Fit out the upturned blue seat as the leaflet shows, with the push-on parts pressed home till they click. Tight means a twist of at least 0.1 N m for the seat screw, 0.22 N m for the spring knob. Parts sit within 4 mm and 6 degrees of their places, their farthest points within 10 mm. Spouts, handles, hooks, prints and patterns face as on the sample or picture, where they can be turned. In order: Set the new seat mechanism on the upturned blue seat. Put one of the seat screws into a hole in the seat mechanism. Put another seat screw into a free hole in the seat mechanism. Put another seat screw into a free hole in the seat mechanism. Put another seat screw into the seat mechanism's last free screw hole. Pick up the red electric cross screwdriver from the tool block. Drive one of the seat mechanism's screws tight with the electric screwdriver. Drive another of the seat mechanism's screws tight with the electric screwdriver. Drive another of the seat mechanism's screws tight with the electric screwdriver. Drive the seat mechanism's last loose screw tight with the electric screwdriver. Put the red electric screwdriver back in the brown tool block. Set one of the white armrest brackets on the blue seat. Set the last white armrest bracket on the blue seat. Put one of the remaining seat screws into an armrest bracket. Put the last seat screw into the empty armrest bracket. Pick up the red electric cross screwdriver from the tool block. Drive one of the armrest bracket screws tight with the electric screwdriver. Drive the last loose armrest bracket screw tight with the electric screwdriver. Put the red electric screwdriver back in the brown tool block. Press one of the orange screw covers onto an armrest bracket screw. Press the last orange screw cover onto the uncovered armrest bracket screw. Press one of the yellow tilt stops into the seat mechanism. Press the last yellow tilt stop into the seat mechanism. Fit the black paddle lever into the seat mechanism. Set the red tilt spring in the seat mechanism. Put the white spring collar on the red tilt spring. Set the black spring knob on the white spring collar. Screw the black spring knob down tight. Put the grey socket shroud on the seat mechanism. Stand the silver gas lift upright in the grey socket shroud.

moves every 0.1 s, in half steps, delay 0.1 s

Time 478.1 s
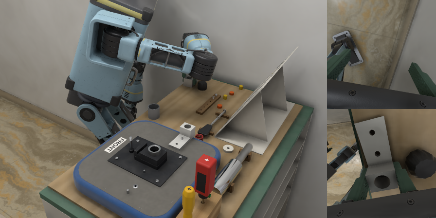C533 R530698614499600501588501453044e536638537 L447831679497599510555494583110e460701678

R501460490
R502446465
R504442438
R506448416500502500500
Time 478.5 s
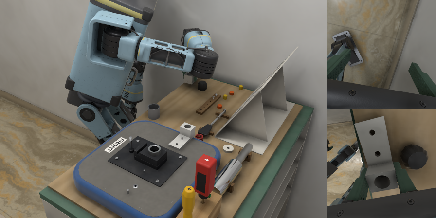C533 R531689609500600501588501453044e536632529 L447831679497599510555494583110e460701678

R506460404
R507466398
R506468395
R508468396498502499500
